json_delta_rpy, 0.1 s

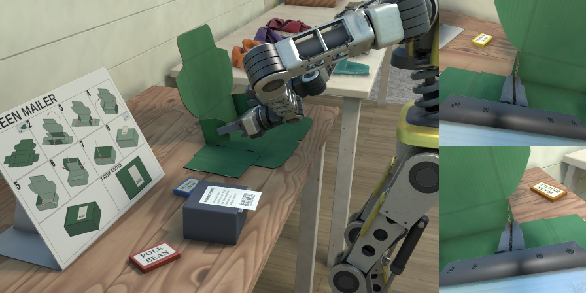R 487 -127 56, 91 -1 -41, -1 -100 0, 2. L 488 118 54, 91 -1 -42, -1 -100 0, 2. Base. Camera -26 1405 612, 35 -85 -40, -93 -38 0

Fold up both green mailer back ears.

{"right": {"position": {"x": 2.7, "y": 0.0, "z": 1.0}, "rotation": {"roll": 0.0, "pitch": 2.1, "yaw": 0.1}, "grip": 0.00}, "left": {"position": {"x": 1.9, "y": -0.2, "z": 1.6}, "rotation": {"roll": 0.0, "pitch": 1.6, "yaw": -0.1}, "grip": 0.00}}
